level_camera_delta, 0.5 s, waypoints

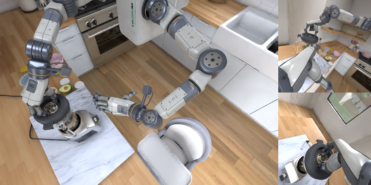R -345 504 231, -6 100 -2, -37 -4 -93, 39, tips 14 19 124, 25 73 126, 5 72 125, -10 42 58, -22 41 53. L -96 523 309, -24 52 82, 97 17 18, 96, tips 15 37 106, 21 -130 107, 4 -131 108, -12 -131 104, -31 -125 83. Camera 1825, 1 86 51, 100 -1 0

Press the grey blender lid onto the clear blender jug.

R500499501500500500503t503499501i499500500m501504501r500499507l501499506 L500500499t500500500i500500500m500500500r500500500l500499501
